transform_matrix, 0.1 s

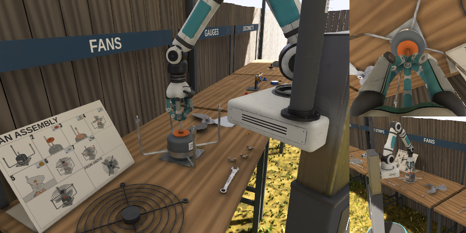R 405 235 181, 0 0 -100, 86 50 0, 12, tips 0 -15 145, 13 -4 146, 8 11 145, -9 11 145, -13 -5 145. Base. Camera -349 757 526, 78 -51 -35, -57 -82 -6
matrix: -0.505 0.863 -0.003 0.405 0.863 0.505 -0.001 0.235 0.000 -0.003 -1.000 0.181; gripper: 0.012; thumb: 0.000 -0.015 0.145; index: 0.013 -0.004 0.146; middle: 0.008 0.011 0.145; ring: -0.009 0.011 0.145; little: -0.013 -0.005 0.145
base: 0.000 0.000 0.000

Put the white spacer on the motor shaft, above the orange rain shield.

matrix: -0.505 0.863 -0.002 0.405 0.863 0.505 -0.001 0.235 0.000 -0.002 -1.000 0.173; gripper: 0.001; thumb: 0.000 -0.007 0.140; index: 0.001 0.001 0.138; middle: 0.003 0.001 0.139; ring: -0.002 0.000 0.138; little: -0.001 -0.001 0.137
